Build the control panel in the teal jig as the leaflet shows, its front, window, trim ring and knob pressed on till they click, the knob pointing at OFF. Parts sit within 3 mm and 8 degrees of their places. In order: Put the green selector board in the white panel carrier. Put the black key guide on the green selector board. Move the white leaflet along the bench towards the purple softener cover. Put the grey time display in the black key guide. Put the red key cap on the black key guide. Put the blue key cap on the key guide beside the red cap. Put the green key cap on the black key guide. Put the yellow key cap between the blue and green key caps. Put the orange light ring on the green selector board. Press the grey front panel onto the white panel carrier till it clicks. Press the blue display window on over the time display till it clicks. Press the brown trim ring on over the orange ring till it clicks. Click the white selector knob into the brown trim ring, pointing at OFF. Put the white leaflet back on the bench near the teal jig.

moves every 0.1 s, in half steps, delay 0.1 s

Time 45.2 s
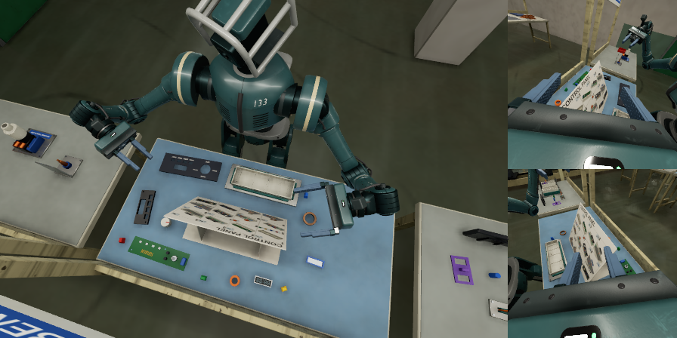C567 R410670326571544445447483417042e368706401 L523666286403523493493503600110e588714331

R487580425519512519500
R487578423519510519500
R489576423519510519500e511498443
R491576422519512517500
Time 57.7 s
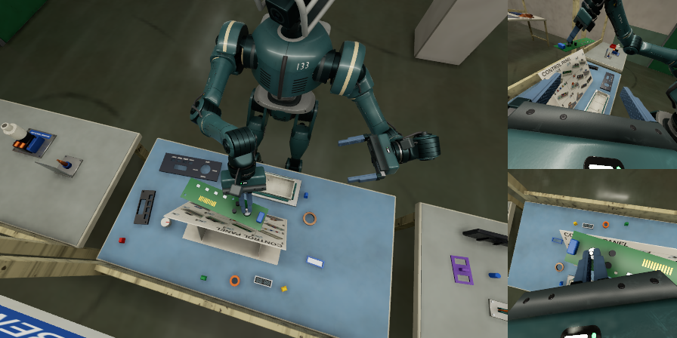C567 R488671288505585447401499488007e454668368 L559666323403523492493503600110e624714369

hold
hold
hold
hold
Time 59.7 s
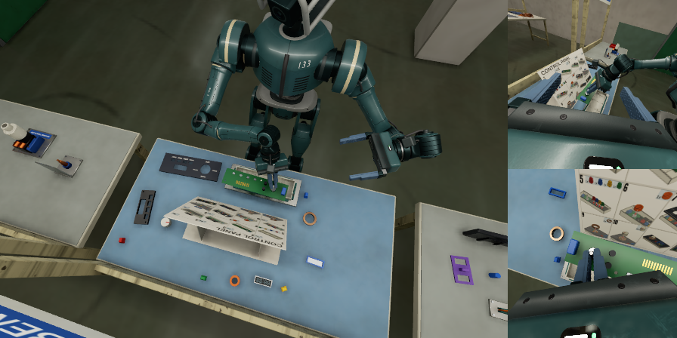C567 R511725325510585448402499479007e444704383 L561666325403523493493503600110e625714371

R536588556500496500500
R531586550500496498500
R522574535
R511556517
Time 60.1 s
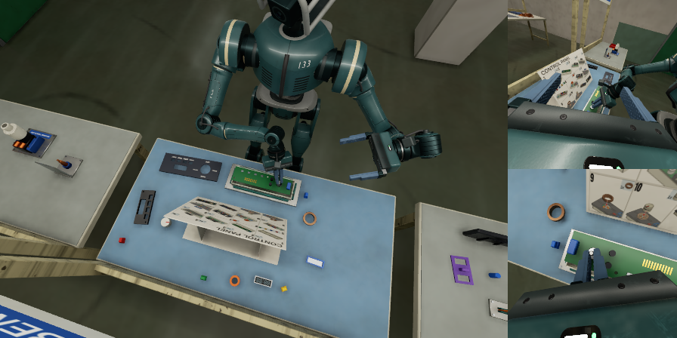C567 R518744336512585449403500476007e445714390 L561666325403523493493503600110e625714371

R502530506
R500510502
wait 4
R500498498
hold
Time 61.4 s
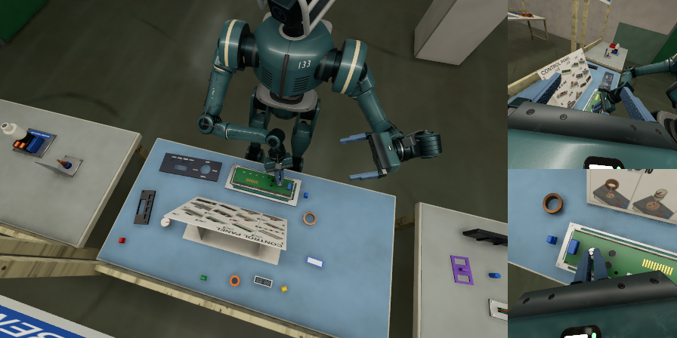C567 R519750337512585449403500476007e446717393 L561666325403523493493503600110e625714371

R500512502
R500512500
R500512500
R498512500
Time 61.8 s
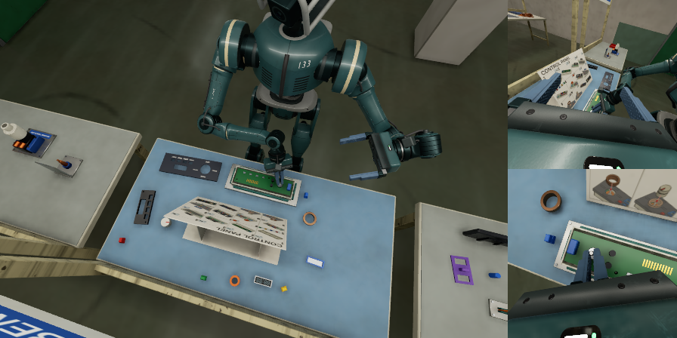C567 R519752337512585449403500477007e446718394 L561666325403523493493503600110e625714371

R498512500
R500512500
R502512500
R502510500
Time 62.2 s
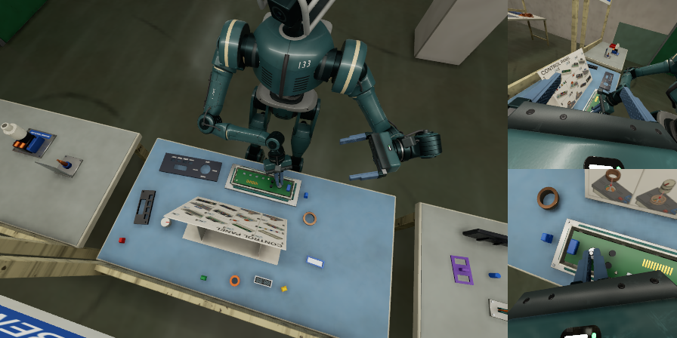C567 R519755337512585449403500477007e446719394 L561666325403523493493503600110e625714371

R500510500
R500510500
R500512500
R500512500
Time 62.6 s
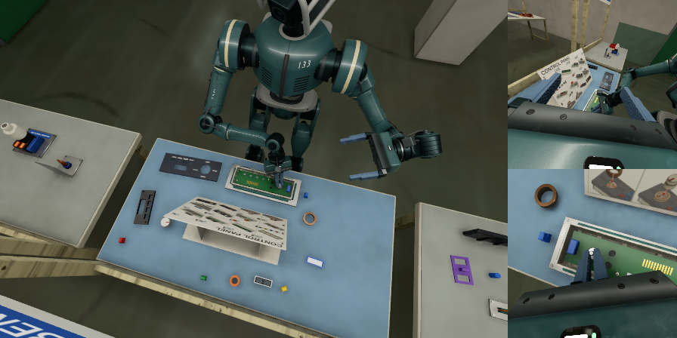C567 R519757337512585449403500477007e446720395 L561666325403523493493503600110e625714371

R500508500
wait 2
R500502500
R500500500500498500514
hold
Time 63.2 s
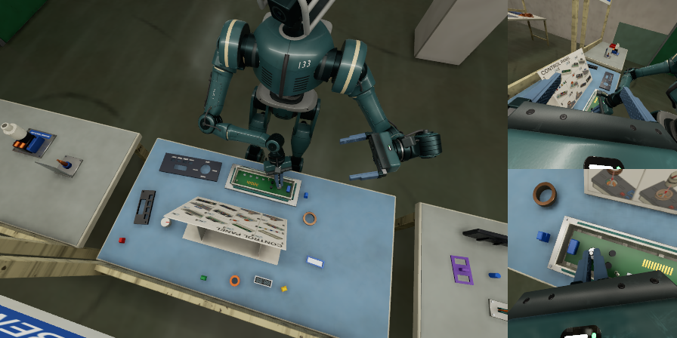C567 R519758337512585449403500477007e446720395 L561666325403523493493503600110e625714371

hold
hold
R500496500
R496482500
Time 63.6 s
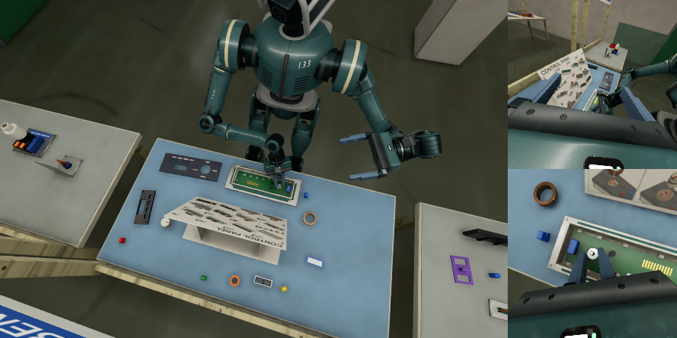C567 R519758337513585449403500476021e446720395 L561666325403523493493503600110e625714371

R488464503500502500496
R460460506
R429466512502504502500
R405482516504506502500
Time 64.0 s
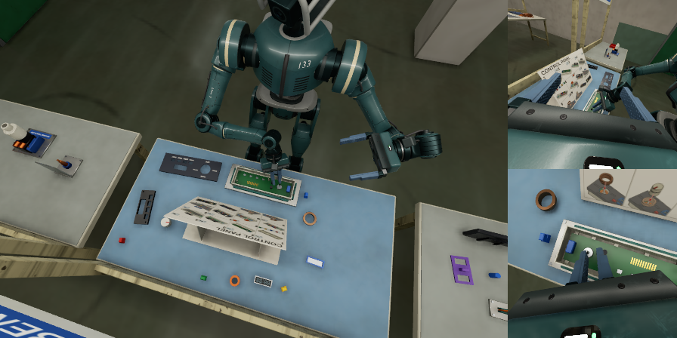C567 R514751338512585449403500477017e442718395 L561666325403523493493503600110e625714371

R395494517504508500500
R391500517504508500500
R389502519504506502500
R389502519504506502500
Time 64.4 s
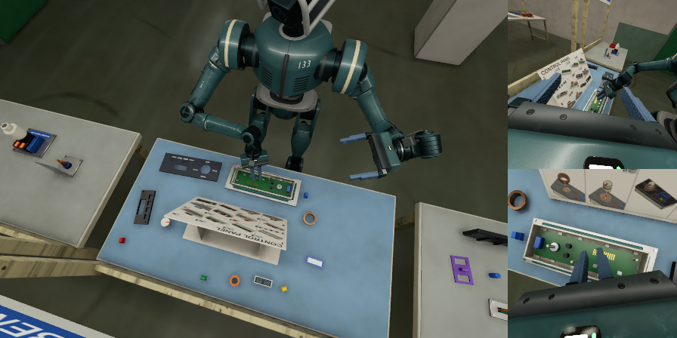C567 R492749342509586451402500482017e426714405 L561666325403523493493503600110e625714371

R391502519504508502500
R391502519504508500500
R391502519506508500500
R389502519506508502500
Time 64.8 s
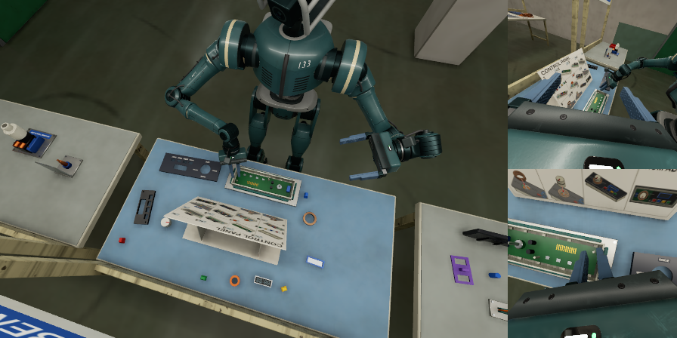C567 R468750346506588453401500487017e411707419 L561666325403523493493503600110e625714371

R391502519504508502500
R391502521504508500500
R395500519504506500500
R413500515502504500500
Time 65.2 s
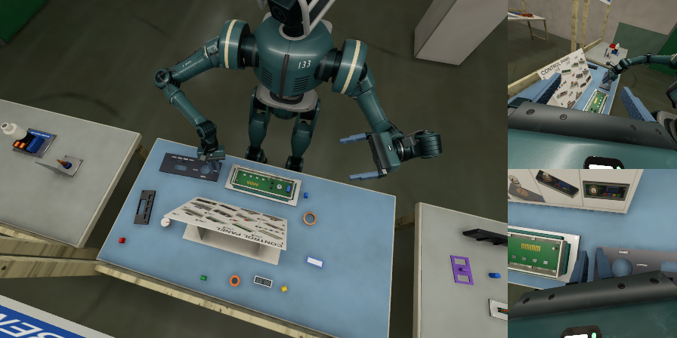C567 R448749350504589455400500492017e401698434 L561666325403523493493503600110e625714371

R437502512502504500500
R466502506
R488500501
hold
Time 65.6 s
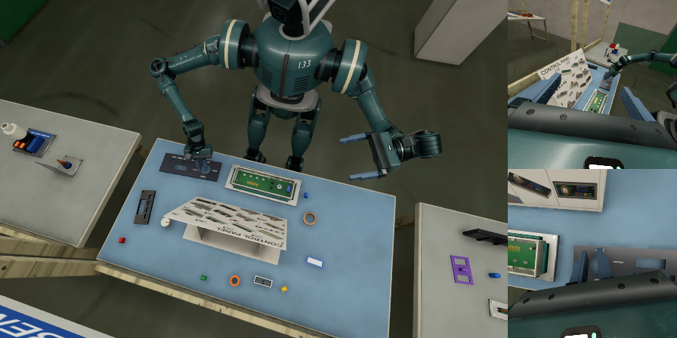C567 R434749353503590456400500495017e398691442 L561666325403523493493503600110e625714371

hold
B503498500
B510493500
B521485500
B531477500
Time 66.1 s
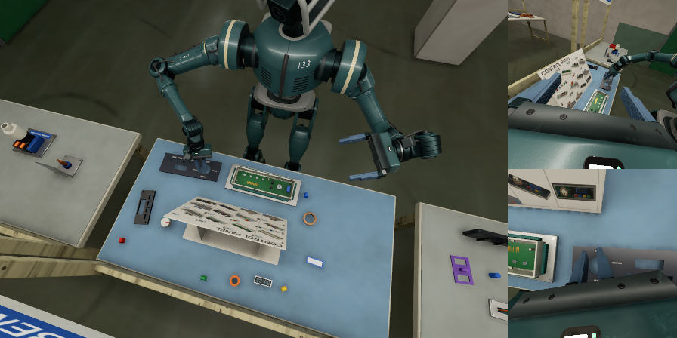C567 R433749352502590456400500495017e397691441 L560666325403523492493503600110e624714370

B540472500
B545469500
B546467500
B544468500
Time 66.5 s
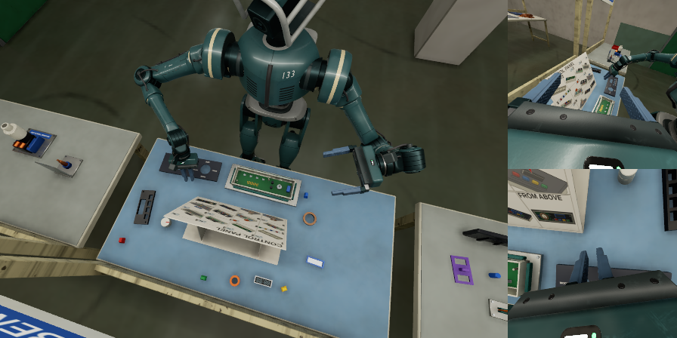C567 R420749342502590456400500495017e382691429 L547666314403523492493503600110e609714358

B541471500
B534476500
B525482500
B514490500
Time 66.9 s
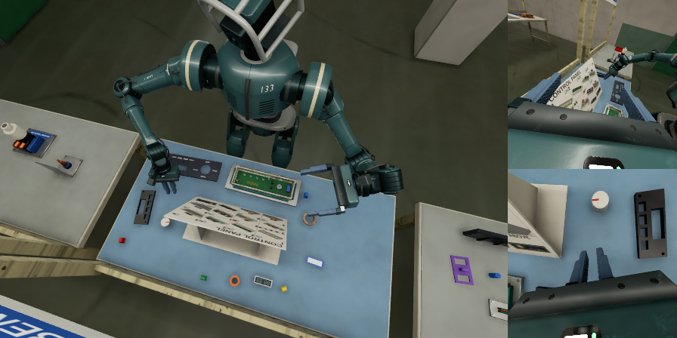C567 R401750326502590456400500495017e365691415 L527666298403523493493503600110e592714344

hold
hold
hold
hold
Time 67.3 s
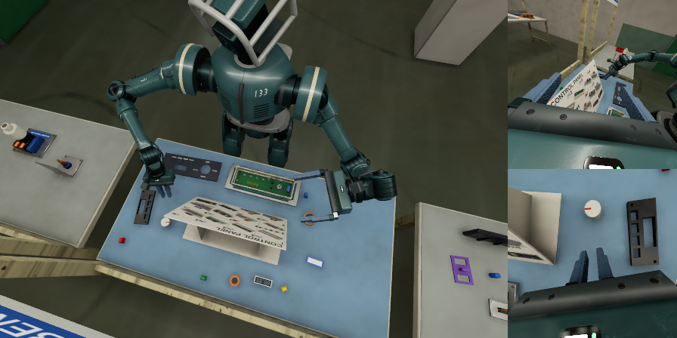C567 R398749323502590456400500495017e362691412 L524666296403523493493503600110e589714341

hold
hold
hold
R478500493502502500500
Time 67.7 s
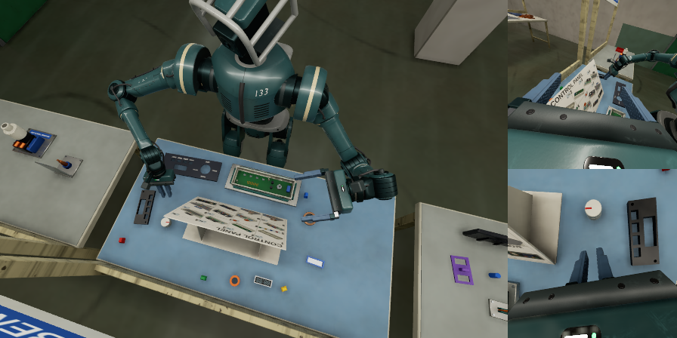C567 R398749323502590456400500495017e362691413 L524666296403523493493503600110e589714341

R453502487502504500500
R429504480504508500500
R415506479506510500500
R408512478506512500500
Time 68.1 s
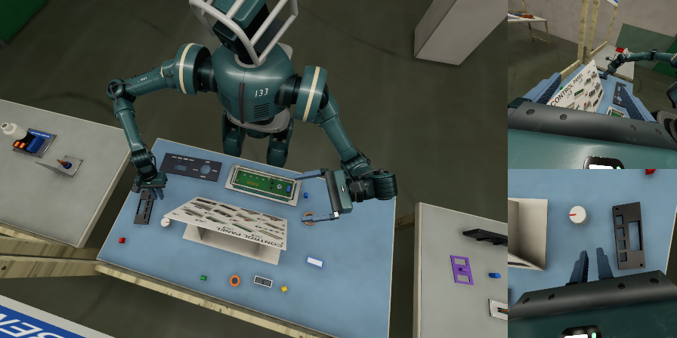C567 R389750321501590457400500498017e361690413 L524666296403523493493503600110e589714341

R413518479504512502500
R431522486504508502500
R451520493502506500500
R476512497
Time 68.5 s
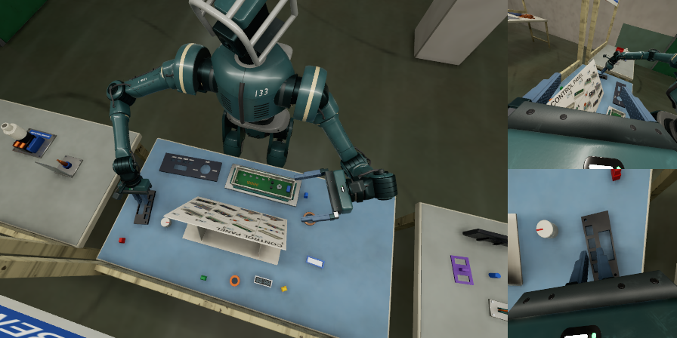C567 R371753317498592461400500506017e362690411 L524666296403523493493503600110e589714341

hold
R500500500
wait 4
R502502502
hold
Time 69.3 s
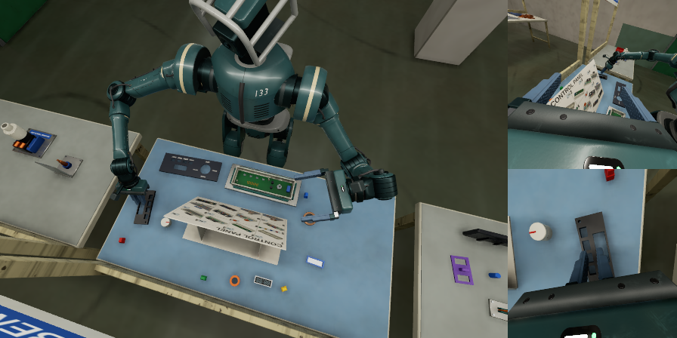C567 R368754317497592461400500507017e362691411 L524666296403523493493503600110e589714341

hold
hold
R500516492
R499530484502498500500
R499538480
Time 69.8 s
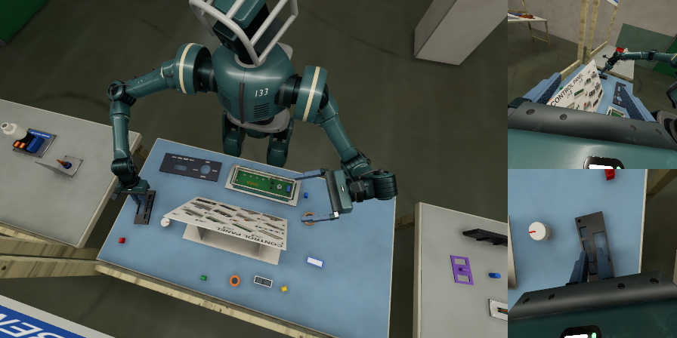C567 R368756316497592461400500507017e362691410 L524666296403523493493503600110e589714341

R497534482
R499530488
R499524490
R500514492
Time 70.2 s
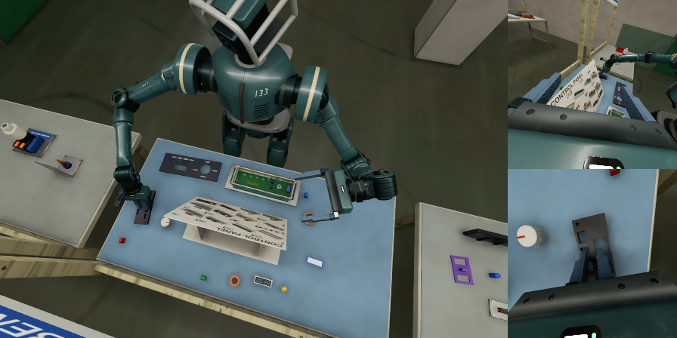C567 R368763313498592462400500506017e364696406 L524666296403523493493503600110e589714341

R500508496
hold
hold
R500500500500500500483
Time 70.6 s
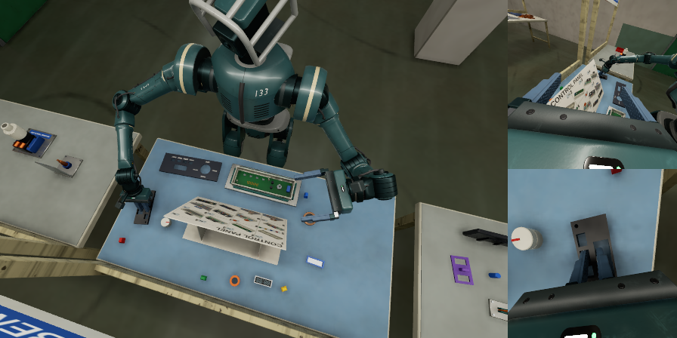C567 R367765312498592461400500506017e365697405 L524666296403523493493503600110e589714341

hold
hold
hold
hold
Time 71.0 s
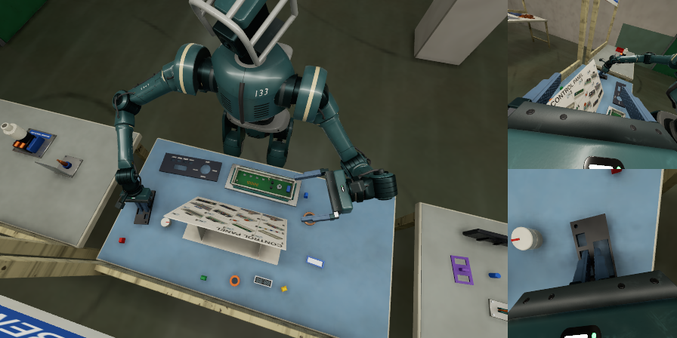C567 R367765312498592461400500506009e365697405 L524666296403523493493503600110e589714341

hold
R500476500
R502450500
R511422509500494502500
R526414524500488500500
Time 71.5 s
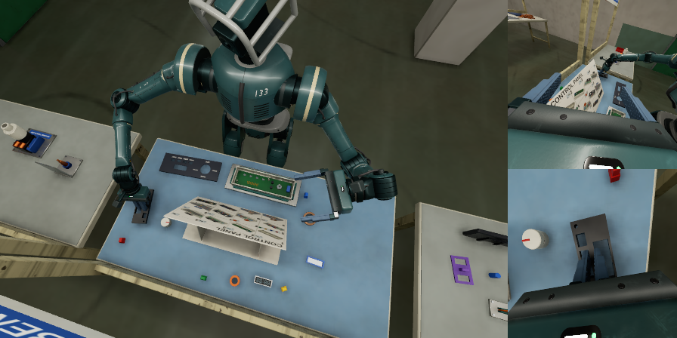C567 R368760312498592461400500506009e364695406 L524666296403523493493503600110e589714341

R549430545500480500500
R570456562500472500500
R581472571500468498500
R585478573500468498500
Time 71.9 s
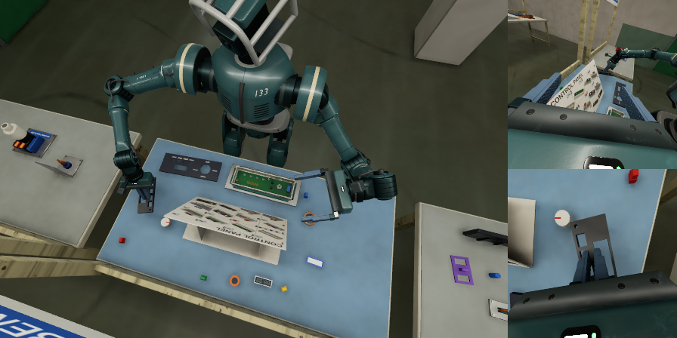C567 R380745322503592461401499489009e360687414 L524666296403523493493503600110e589714341

R589482571500466498500
R592486566502466500500
R598490558502464500500
R603494548500464498500
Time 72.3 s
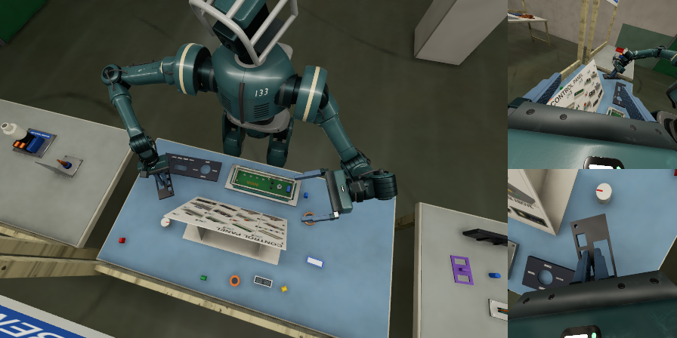C567 R399742337512592464406499466009e359681422 L524666296403523493493503600110e589714341

R608498535500464498500
R612502525500464500500e507540455
R613508513500464500500e514554437
R614512503500466500500e523564422
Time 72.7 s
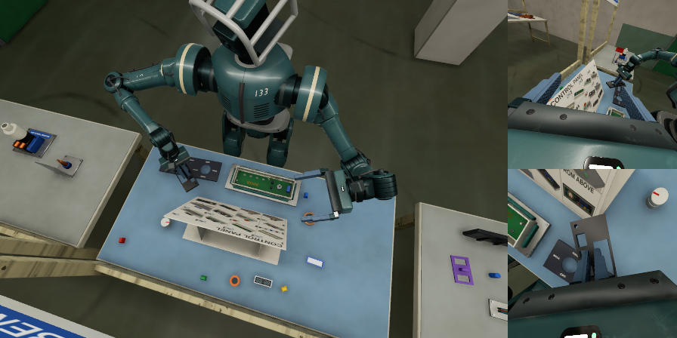C567 R422742343522592468418499442009e360686418 L524666296403523493493503600110e589714341

R614514497500466500500
R614512495500466500500
R612512499500466500500
R612510501500466500500
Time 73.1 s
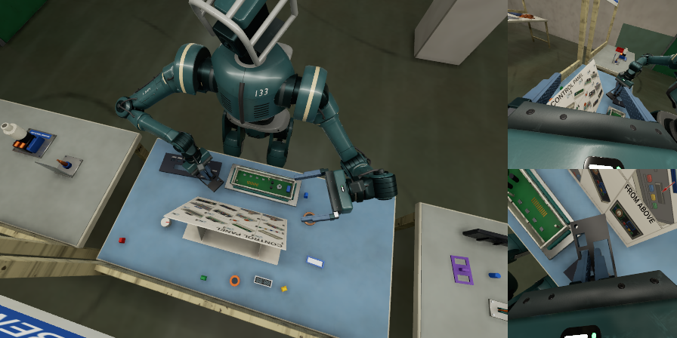C567 R446745343529592475436500424009e367700400 L524666296403523492493503600110e589714341

R612508503500466500500
R613508505500468500500
R613506507500470498500
R611506509500472498500
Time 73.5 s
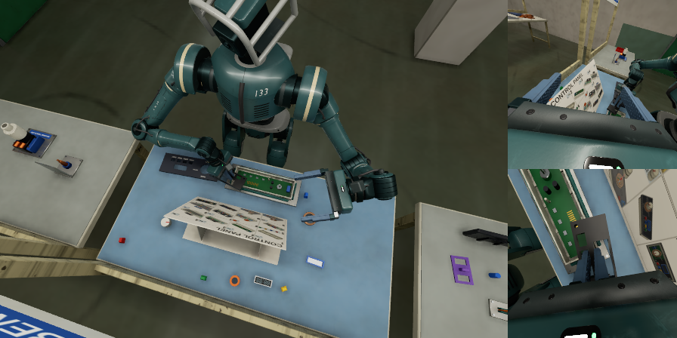C567 R470747343534592483456500410009e382711382 L524666296403523492493503600110e589714341

R609512509500476500500
R599520510498480500500
R566532506498488500500
R532538504
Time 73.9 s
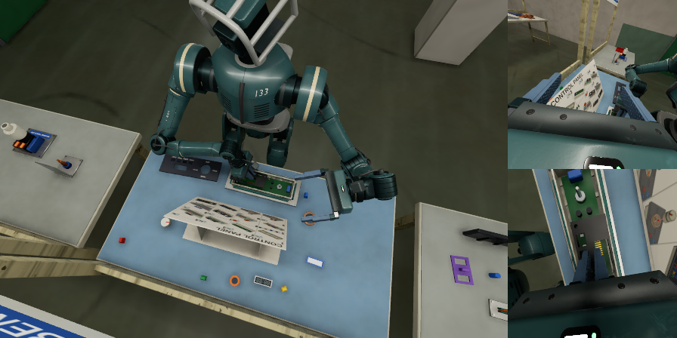C567 R490750345537592488470500405009e400717369 L524666296403523493493503600110e589714341

R510528501
hold
hold
hold
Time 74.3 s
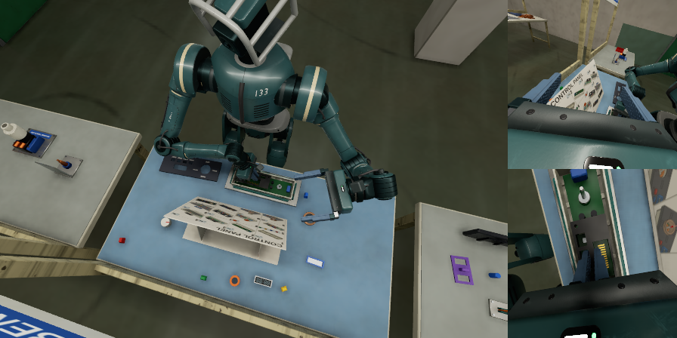C567 R494755345537592489472500404009e403719369 L524666296403523493493503600110e589714341

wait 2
R500500498
hold
R502504498
R502508498
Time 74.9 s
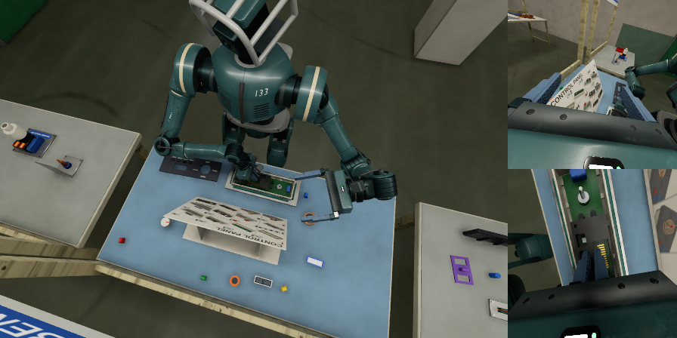C567 R494755345537592489472500404009e403719369 L524666296403523493493503600110e589714341

R500512500
R500512502
R500512502
R500514500
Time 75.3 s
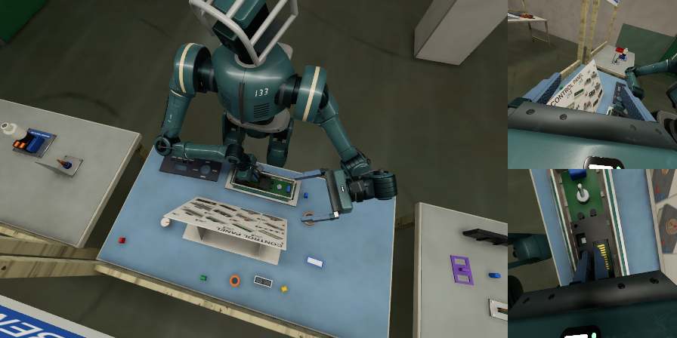C567 R494758345537592489472500404009e403720370 L524666296403523493493503600110e589714341

R500512500
R500512500
R500510500
R500508500
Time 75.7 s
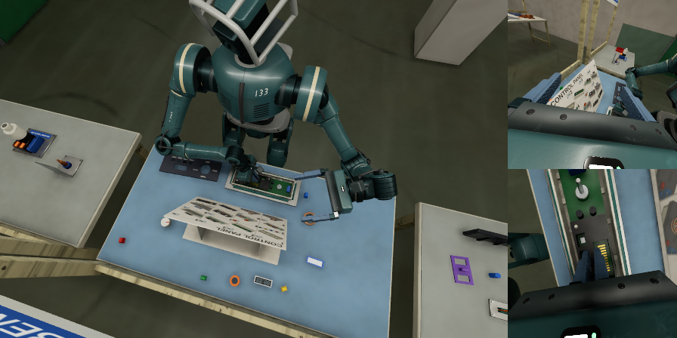C567 R494761345537592489472500404009e403721371 L524666296403523493493503600110e589714341

hold
hold
hold
R500500498500500500510
R500500498500500500507
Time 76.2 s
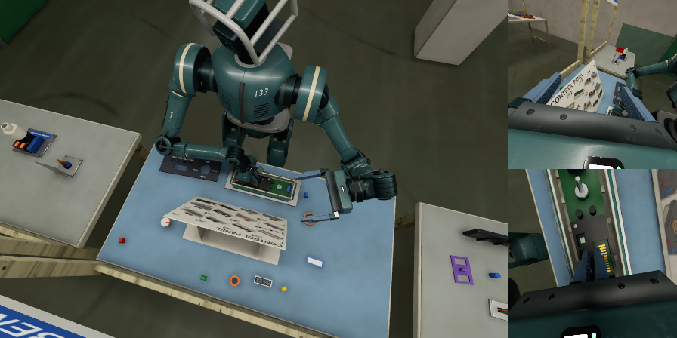C567 R494761345537592489472500404010e403721371 L524666296403523493493503600110e589714341

hold
hold
R500496502 L498502498500500498460
R498480500 L481512491504504494460
R494460498 L463524482507508486460
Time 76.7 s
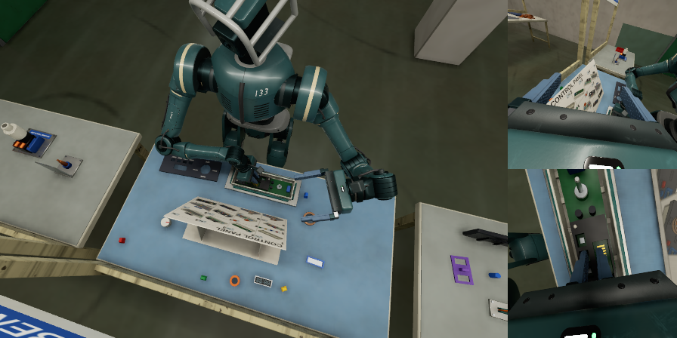C567 R494761345537592489472500404016e403721371 L524666295403524493493503600109e589714341

R480440495500508500500 L444534475509512479460
R459434492500516500500 L436540470510514473460
R429452486500526500500 L432542470512514471462
R403478482502530500500 L436542472510514469500
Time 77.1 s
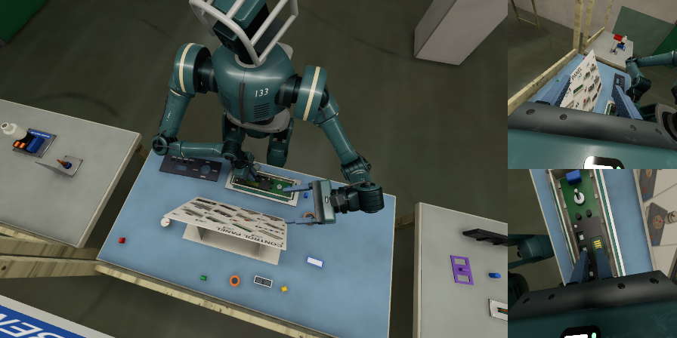C567 R491751344536592487468500405016e400717369 L515671292406534501500498600078e586708334

R391494481502532500500 L438542474510516469500
R389500481500534500500 L440540474510516469500
R389500483500536502500 L440538472508514469500
R389496487500538502500 L440538472506514470500e445452455
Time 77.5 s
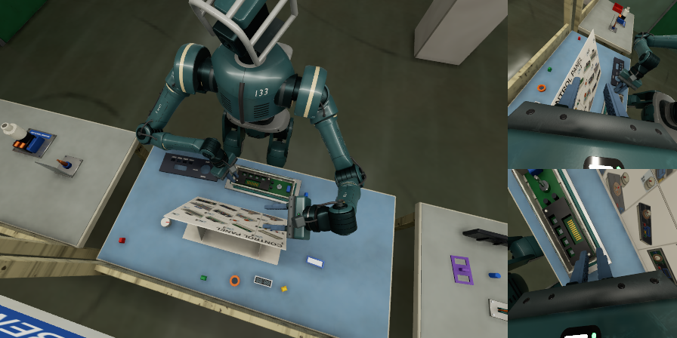C567 R468746340532592479446500416016e384712380 L500681285419556517512488599044e576701322

R389490493502538500500 L440538472506516470500e443446457
R390484497502538500500 L442540472506516470500e439438460
R392478503500536500500 L438540470506514470500e434432464
R396476508500538502500 L440540470504514470500e420434469
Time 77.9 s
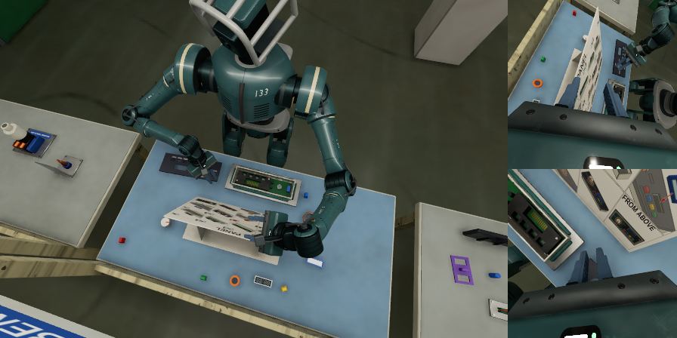C567 R447745339526593473427500432016e370704396 L489689280434570527519480596044e563690313

R399472514502538502500 L448534473503512476500
R401468518502538500500 L459524479501508482500
R403464522502538500500 L477514489
R405462526500538500500 L492504497500500496500
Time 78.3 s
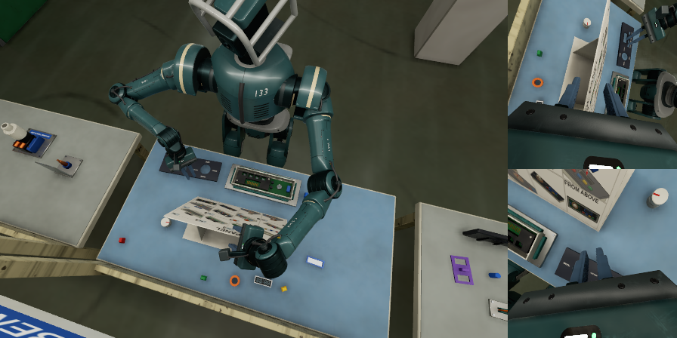C567 R423738342516593467409500458016e362691412 L477697274453581536524473593044e547678309

R406458530500536500500
R406460532502536502500
R404466536502538500500
R402474542502538500500
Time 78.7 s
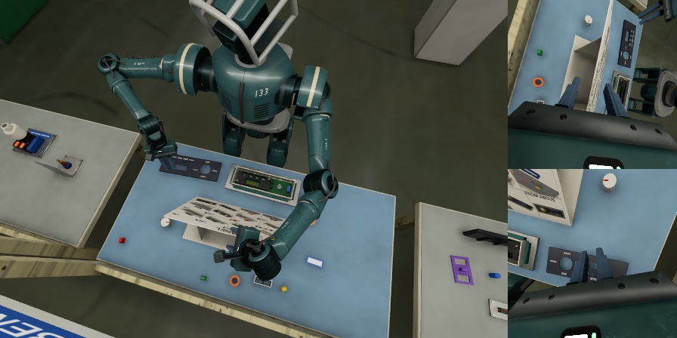C567 R405730347507593464402500480016e359672430 L475697273455582536524472593044e545677309

R401486550502538500500e531412576
R405502556502536500500e535424572
R412524562502536500500 L500500500
R422542565502536500500
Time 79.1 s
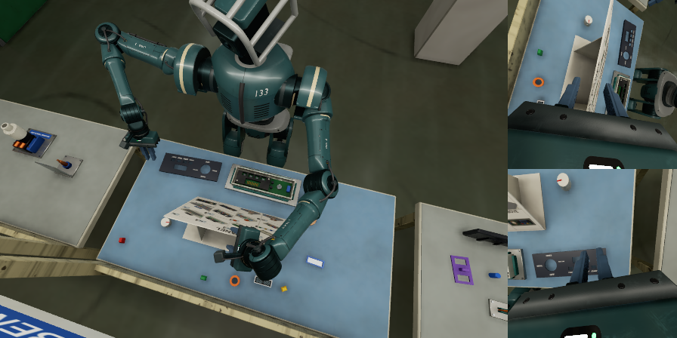C567 R383726358497594465401501511016e365653446 L476697273455582536523472593044e545678309

R438562566502534502500
R454572561502530502500
R469566550500524500500
R478550535500518500500
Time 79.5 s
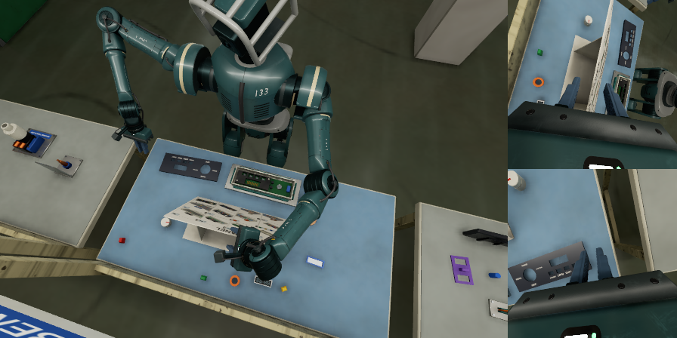C567 R370736370489594467406500533016e369646451 L476697273455582536523472593044e545678309

R489526519500510500500
hold
R500500500
hold
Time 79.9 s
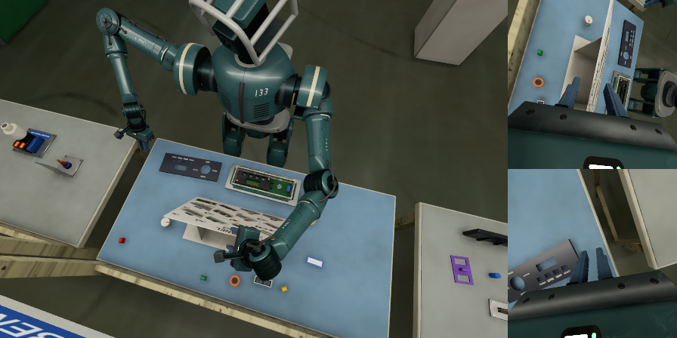C567 R366744377485594469410501544016e369646451 L476697273455582536523472593044e545678309

L498502502502500500486
L494516506510502499500
L489532513520502497500
L483540521528502492500
L480540529530504492500e462502502
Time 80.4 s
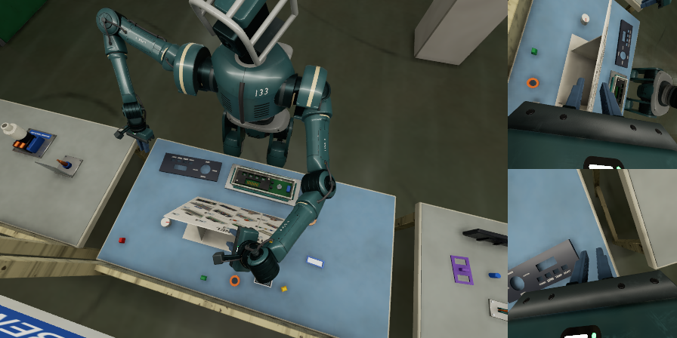C567 R366744377485594469410500543016e369646451 L475700274455580540524468592030e542678309

L480538531522502495500e480508501
L484532525512500497500e492518502
L489520517
hold
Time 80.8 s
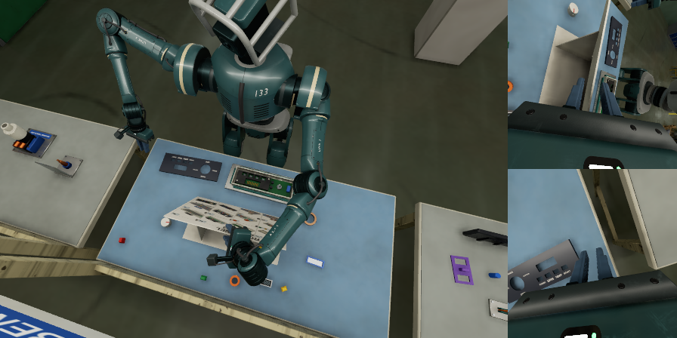C567 R366744376485594469410500543016e369646451 L470709281460573555523450584030e537681310

hold
L502498498500500500470
hold
L500500500
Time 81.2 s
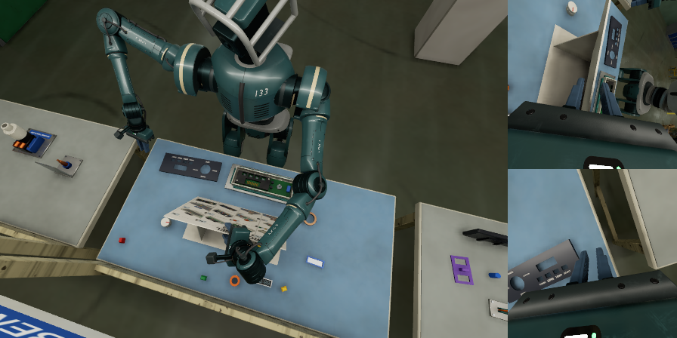C567 R366744376485594469410500543016e369646451 L470709281460573555523450584030e537681310

hold
hold
L500500500
hold
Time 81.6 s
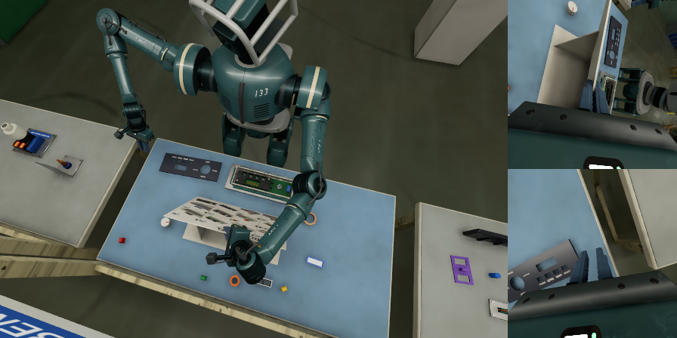C567 R366744376485594469410500543016e369646451 L470709281460573555523450583003e537681310

hold
L500480500
L500456500
L500424500500494500500e514456495
L506408500500486500500
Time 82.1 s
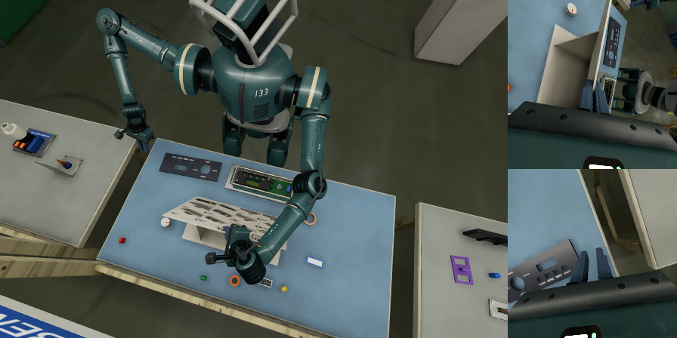C567 R366744376485594469410500543016e369646451 L470707281460573555523450584003e537679309

L536410496500478502500e562464494
L568430494502476502500e588482501
L594462492502474502500e609498507
L606486491502474500500
